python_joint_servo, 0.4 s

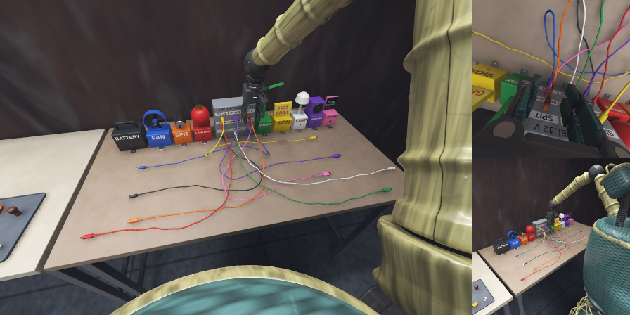R joints 143 14 12 98 -29 -41 22, 808 -236 142, 14 0 -99, 2 100 0, 46. Torso joints 557. Base. Head -13 44. Camera 131 -19 589, 70 -16 -70, -22 -98 0
arm.servo_j([2.487, 0.241, 0.206, 1.715, -0.500, -0.714, 0.390])
arm.gripper.move(0.046)
torso.move(0.557)
base.move(0.000, 0.000, 0.000)
head.move(-0.221, 0.775)

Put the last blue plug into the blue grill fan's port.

arm.servo_j([2.609, 0.268, 0.220, 1.886, -0.529, -0.691, 0.321])
